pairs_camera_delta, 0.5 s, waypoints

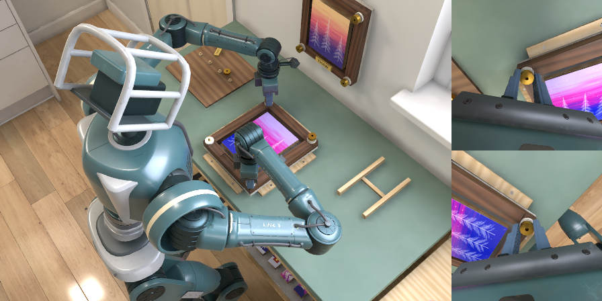R 73 86 1420, 6 58 81, -9 81 -58, 25. L 141 -170 1600, 6 60 80, 5 80 -60, 24. Base. Camera 1261, -7 -59 -81

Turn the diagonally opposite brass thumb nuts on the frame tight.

R: position x=-1 y=+1 z=+0 rotation rx=+0.2 ry=+2.0 rz=+2.8 grip=+15 | L: position x=+0 y=+0 z=+0 rotation rx=+0.3 ry=+2.4 rz=+3.2 grip=+13 | base forward=+0 left=+0 turn_left=+0.0
